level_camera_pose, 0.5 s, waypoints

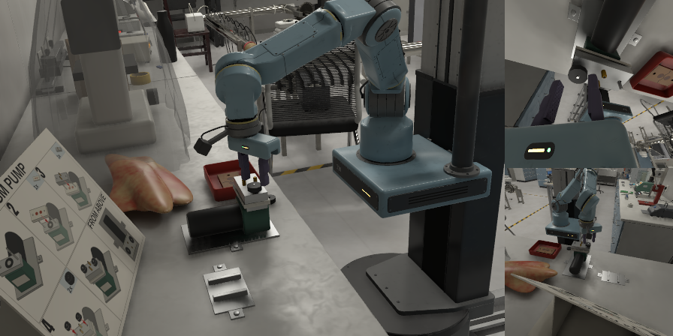R -43 434 975, 1 100 0, -72 1 69, 40. Camera 570, -3 40 92, 100 8 0
R489608494501600500428501569040

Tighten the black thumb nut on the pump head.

R489608489501600500408501462040
